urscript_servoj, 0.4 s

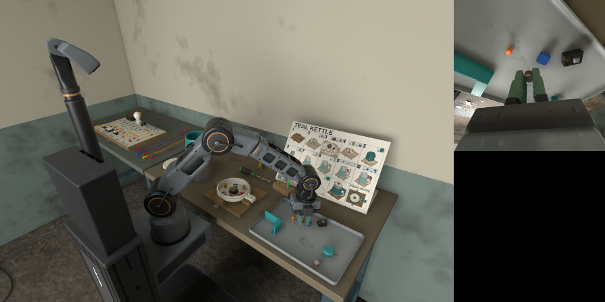R joints 52 37 90 0 53 -92, 373 -401 49, 0 0 -100, 63 -77 0, 14. Torso joints 395. Base. Camera -334 -654 736, 67 57 -47, 63 -78 -6
servoj([0.9098, 0.6423, 1.5670, 0.0051, 0.9298, -1.5986])
rq_move(216)
set_torso([0.395])
set_base([0.000, 0.000, 0.0000])

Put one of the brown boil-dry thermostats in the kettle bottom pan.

servoj([0.7263, 0.4205, 1.8642, 0.0084, 0.8549, -1.3445])
rq_move(255)
set_base([0.000, 0.000, -0.0003])
